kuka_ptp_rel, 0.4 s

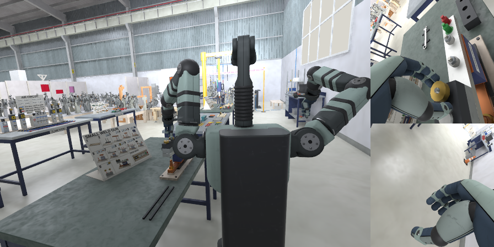R joints 160 53 42 88 74 -13 -51, 507 -409 315, 1 -1 -100, 98 -20 1, 40, tips 12 13 104, 18 66 105, 4 66 105, -10 67 102. L joints 170 -6 -37 128 -21 -10 -5, 428 356 226, 0 -1 -100, -96 -29 0, 36, tips 12 -15 105, 20 -64 106, 5 -64 106, -8 -34 55. Torso joints 719. Base. Camera -652 105 518, 97 15 -19, 14 -99 -6

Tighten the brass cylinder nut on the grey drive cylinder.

R: PTP_REL {A1 0.16, A2 -0.06, A3 0.08, A4 0.19, A5 0.15, A6 0.00, A7 0.16}
R: GRIP(40.7)
L: PTP_REL {A1 -4.31, A2 -9.76, A3 14.65, A4 -4.62, A5 27.12, A6 -14.89, A7 49.00}
L: GRIP(36.4)
L: SET_thumb({thumb_x -0.3, thumb_y -0.6, thumb_z 0.4})
